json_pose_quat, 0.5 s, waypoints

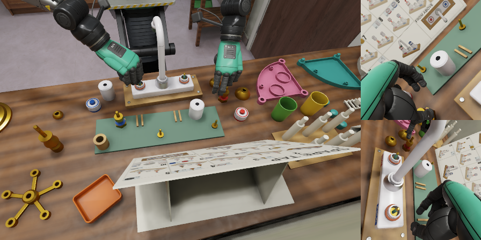R 438 -70 873, 0 -1 -100, 48 88 -1, 6, tips 15 31 124, 16 61 125, 6 43 74, -10 40 66, -21 39 59. L 476 196 845, 0 -1 -100, -96 27 0, 40, tips 15 -19 125, 24 -74 125, 6 -74 126, -10 -40 66, -22 -39 60. Base. Camera 887 -40 1335, -52 15 -84, 22 98 5
{"right": {"position": [0.438, -0.070, 0.873], "rotation": [0.002, 0.246, 0.969, -0.003], "gripper": 0.006, "thumb": [0.015, 0.031, 0.124], "index": [0.016, 0.061, 0.125], "middle": [0.006, 0.043, 0.074], "ring": [-0.010, 0.040, 0.066], "little": [-0.021, 0.039, 0.059]}, "left": {"position": [0.476, 0.196, 0.845], "rotation": [0.002, 0.605, -0.796, 0.003], "gripper": 0.040, "thumb": [0.015, -0.019, 0.125], "index": [0.024, -0.074, 0.125], "middle": [0.006, -0.074, 0.126], "ring": [-0.010, -0.040, 0.066], "little": [-0.022, -0.039, 0.060]}, "base": [0.000, 0.000, 0.000]}

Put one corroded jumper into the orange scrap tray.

{"right": {"position": [0.408, -0.048, 0.869], "rotation": [0.002, 0.295, 0.956, -0.003], "gripper": 0.007, "thumb": [0.015, 0.030, 0.124], "index": [0.016, 0.063, 0.125], "middle": [0.006, 0.043, 0.075], "ring": [-0.010, 0.040, 0.067], "little": [-0.021, 0.040, 0.059]}, "left": {"position": [0.476, 0.195, 0.845], "rotation": [0.002, 0.604, -0.797, 0.003], "thumb": [0.014, -0.019, 0.125], "little": [-0.021, -0.039, 0.059]}}
